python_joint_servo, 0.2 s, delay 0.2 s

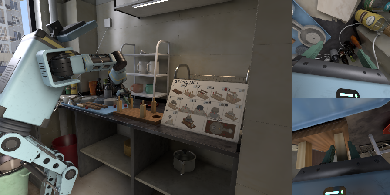R joints 129 5 -129 76 -93 94 -29, 568 -185 65, 9 -70 -71, 99 13 0, 41. L joints 131 89 -79 110 82 -92 -20, 462 529 279, 39 14 -91, 57 74 36, 110. Torso joints 372. Base. Camera -278 -1169 363, 71 68 -19, 70 -72 1
right.servo_j([2.243, 0.082, -2.255, 1.334, -1.626, 1.649, -0.502])
right.gripper.move(0.041)
left.servo_j([2.279, 1.549, -1.373, 1.921, 1.429, -1.606, -0.352])
left.gripper.move(0.110)
torso.move(0.372)
base.move(0.000, 0.000, 0.000)

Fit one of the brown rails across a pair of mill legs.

right.servo_j([2.249, 0.084, -2.248, 1.338, -1.622, 1.649, -0.503])
right.gripper.move(0.046)
